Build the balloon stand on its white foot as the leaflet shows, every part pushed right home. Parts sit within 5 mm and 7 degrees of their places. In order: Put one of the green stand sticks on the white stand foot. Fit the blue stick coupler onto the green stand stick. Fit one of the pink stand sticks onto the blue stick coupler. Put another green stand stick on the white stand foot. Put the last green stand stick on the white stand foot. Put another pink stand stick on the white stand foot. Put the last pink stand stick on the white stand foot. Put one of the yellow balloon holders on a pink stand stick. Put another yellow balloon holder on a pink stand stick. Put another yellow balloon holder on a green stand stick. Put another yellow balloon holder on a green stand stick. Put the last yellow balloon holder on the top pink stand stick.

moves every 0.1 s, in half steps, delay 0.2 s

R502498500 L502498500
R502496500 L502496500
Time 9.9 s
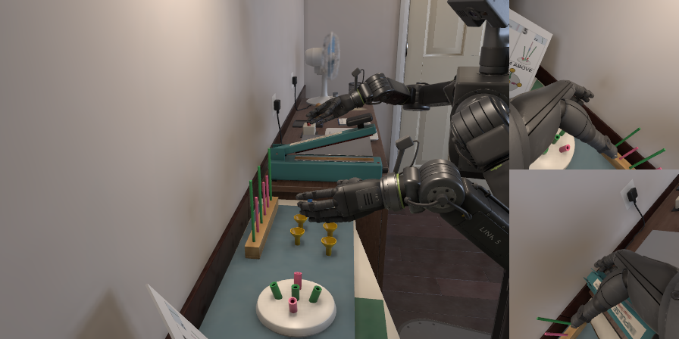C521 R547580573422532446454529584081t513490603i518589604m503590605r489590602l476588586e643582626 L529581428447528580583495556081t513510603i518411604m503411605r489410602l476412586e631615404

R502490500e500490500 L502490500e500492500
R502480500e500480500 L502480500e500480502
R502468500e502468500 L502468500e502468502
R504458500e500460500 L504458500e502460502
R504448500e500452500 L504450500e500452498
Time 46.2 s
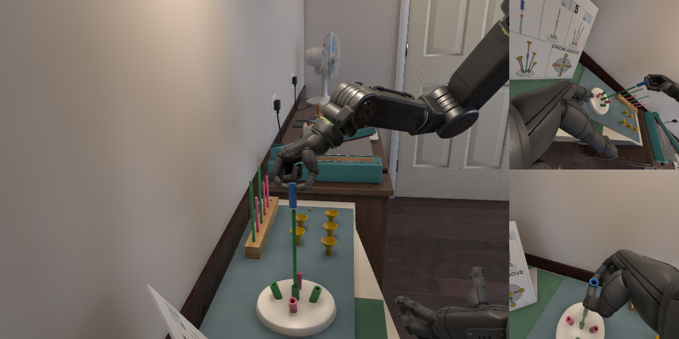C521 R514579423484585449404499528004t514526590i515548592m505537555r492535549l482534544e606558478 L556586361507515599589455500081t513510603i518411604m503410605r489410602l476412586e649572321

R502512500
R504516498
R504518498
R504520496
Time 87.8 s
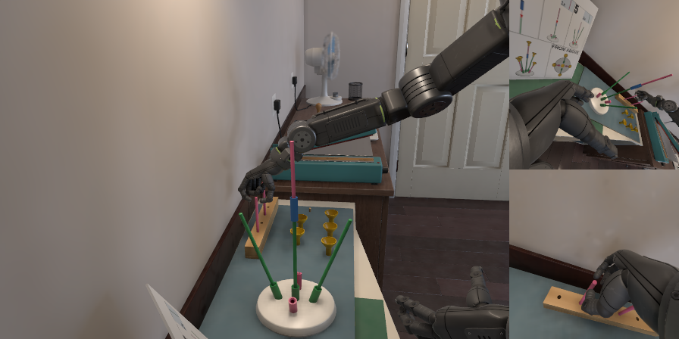C521 R496613486486594469408500540012t514522591i515557592m505537562r491534556l482533550e595548485 L556586361507515599589455500081t513510603i518411604m503410605r489410602l476412586e649573321

Rt500505500i500495500
hold
Ri500495500
Rt501502500i501495500
Ri501495500
Rt501501500i501495500
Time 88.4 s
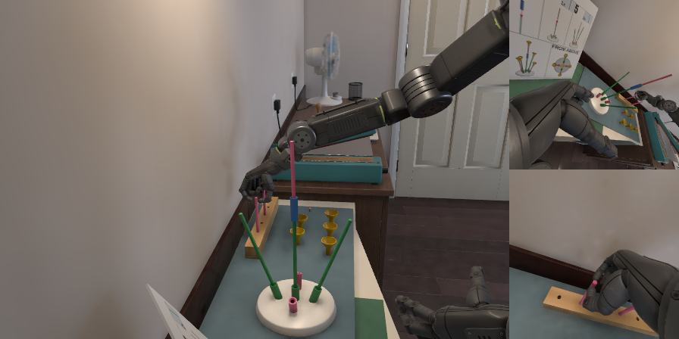C521 R496613486486594469408500540005t514526591i515552592m505537562r491534556l482533550e595548485 L556586361507515599589455500081t513510603i518411604m503410605r489410602l476412586e649573321

Rt500502500i500495500
Rt499503500i500495500
Rt499504500i500495500
Rt500501499i500498499
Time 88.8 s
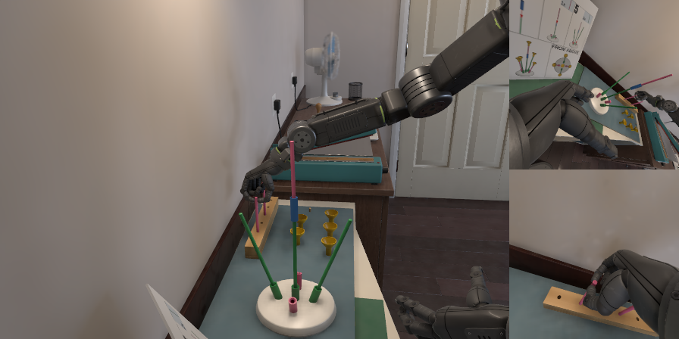C521 R496613486486594469408500540001t515528591i516547592m505537562r491534556l482533550e595548485 L556586361507515599589455500081t513510603i518411604m503410605r489410602l476412586e649573321

Rt501504497i501496497m500500498r500500498l500500498
Rm500500497
Rt501506497i501495497r500500497
Rt501505498m500500497l501500498
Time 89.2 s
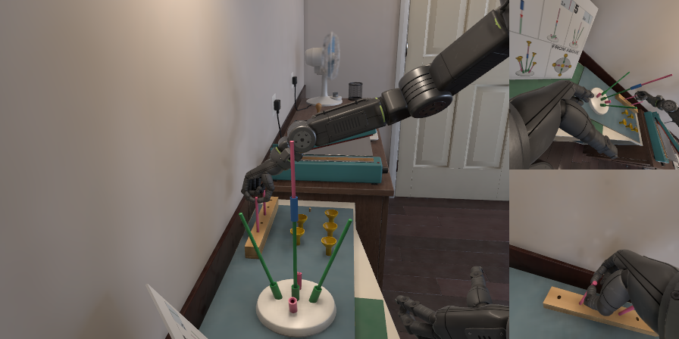C521 R496613486486594469408500540000t514529590i516545592m505537561r491534555l482533549e595548485 L556586361507515599589455500081t513510603i518411604m503410605r489410602l476412586e649573321

R502488498r500500498
R502476498m500500497r500500498l501500498
R502464500
R504456500m500500497r500500498l500500498
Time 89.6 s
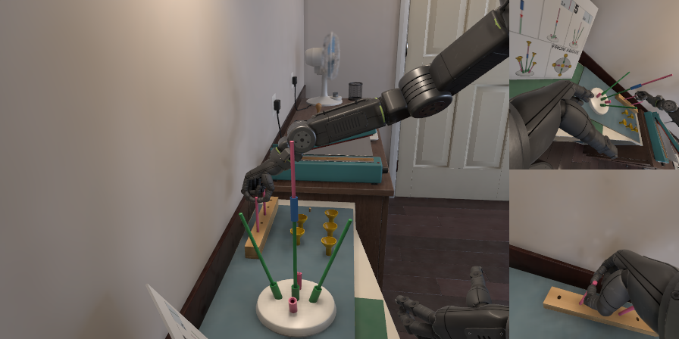C521 R496613486486594469408500540000t515529590i516545592m505537558r492533552l482533547e595548485 L556586361507515599589455500081t513510603i518411604m503410605r489410602l476412586e649573321

R504456498
R504460498
R502472498
R502484500r500501499l500501499
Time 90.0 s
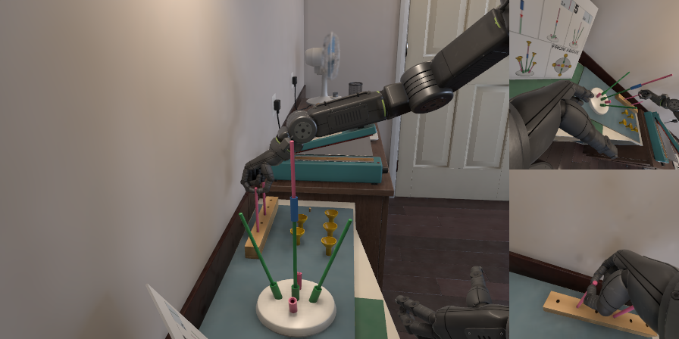C521 R496606486486594469408499540000t515529590i516545592m505537555r492533550l482533545e597546488 L556586361507515599589455500081t513510603i518411604m503410605r489410602l476412586e649573321

hold
hold
hold
R503482482500496500500m500501500r500501499
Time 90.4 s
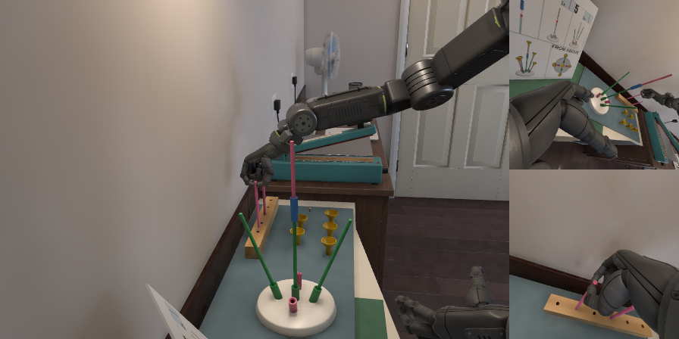C521 R496603486486594469408500540000t515529590i516545592m505537554r492534549l482534544e597545489 L556586361507515599589455500081t513510603i518411604m503410605r489410602l476412586e649573321

R503464464498490500500
R505444443498482502500
R506432429498478502500
R505422415498474502500
R504416407496470502500
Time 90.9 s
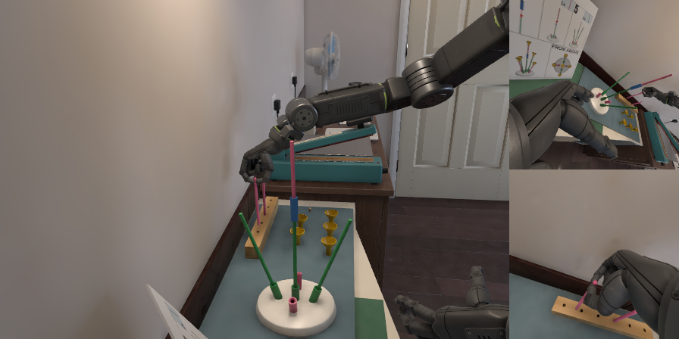C521 R496598481487594468406499535000t515529590i516545592m505538554r492535548l482534544e598544491 L556586361507515599589455500081t513510603i518411604m503410605r489410602l476412586e649573321

R504414403496468504500
R504416401496468504500
R504416397496468504500
R504420397498468502500
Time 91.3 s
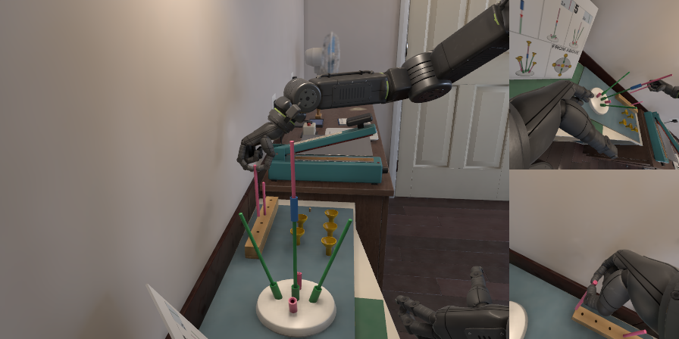C521 R497583465491593465402498519000t515529590i516545592m505538554r492535548l482534544e597541493 L556586361507515599589455500081t513510603i518411604m503410605r489410602l476412586e649573321

R503424393498468502500e458488481
R503426391500468504500
R505432387500468504500
R505438385502468504500
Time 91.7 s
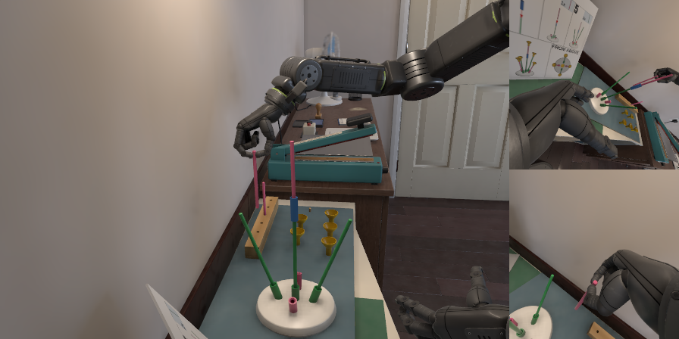C521 R497569447496593463400496499000t515529590i516545592m505538554r492535548l482534544e591539491 L556586361507515599589455500081t513510603i518411604m503410605r489410602l476412586e649573321

R506450379504468504500
R506464377506468505500
R510490377510472505500
R514516382514476505500
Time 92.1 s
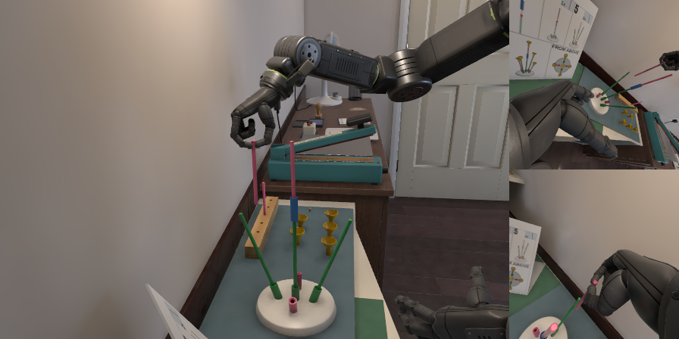C521 R497559426502594465402494480000t515529590i516545592m505538554r492535548l482534544e582539484 L556586361507515599589455500081t513510603i518411604m503410605r489410602l476412586e650572321

R522550400520484502500
R527580419522494500500
R532602447524502498500
R536612469524510496500
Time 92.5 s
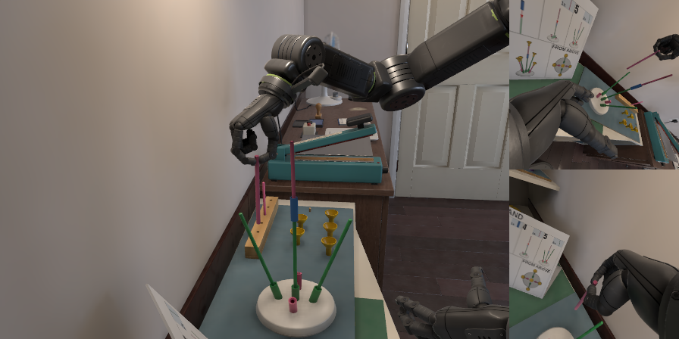C521 R499561405504596474407494464000t515529590i516545592m505538554r492535548l482534544e575541472 L556586361507515599589455500081t513510603i518411604m503410605r489410602l476412586e650572321

R537616487524514494500
R536614499521516492500
R533602505519516492500
R527584510516514495500
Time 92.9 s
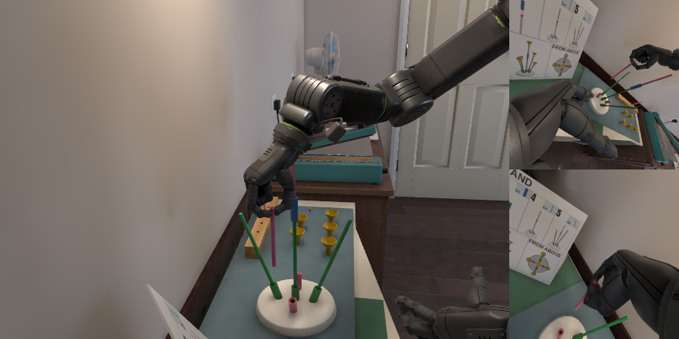C521 R505581398506599488405502468000t515529590i516545592m505538554r492535548l482534544e576548465 L556586361507515599589455500081t513510603i518411604m503410605r489410602l476412586e650572321

R519562510
R511544511504504500500
R507524507
hold
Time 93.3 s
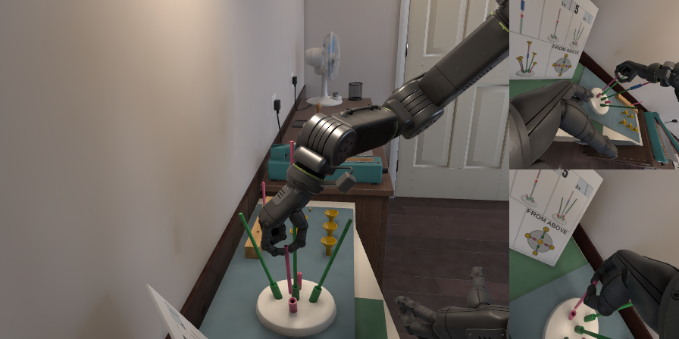C521 R510597400510599498403509476000t515529590i516545592m505538554r492535548l482534544e580553462 L556586360507515599589455500081t513510603i518411604m503410605r489410602l476412586e650572321

R502502502
hold
hold
hold
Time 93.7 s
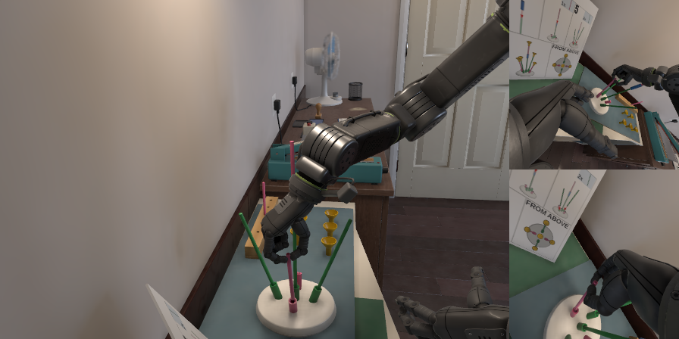C521 R510601401510600498403509477000t515529590i516545592m505538554r492535548l482534544e581554462 L556586361507515599589455500081t513510603i518411604m503410605r489410602l476412586e650572321

hold
R502502502502500500500
R502508504
R502510504502500502500
R502512504
R504514506
R504518506
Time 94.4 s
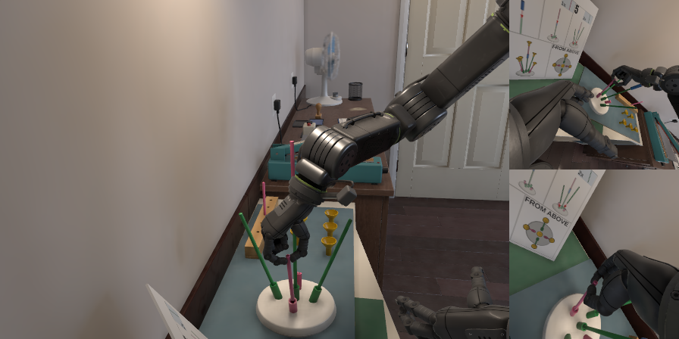C521 R510602402510600499403509477000t515529590i516545592m505538554r492535548l482534544e582554462 L556586360507515599589455500081t513510603i518411604m503410605r489410602l476412586e650572321

R505522508
R505524508
R503522508
R503520508
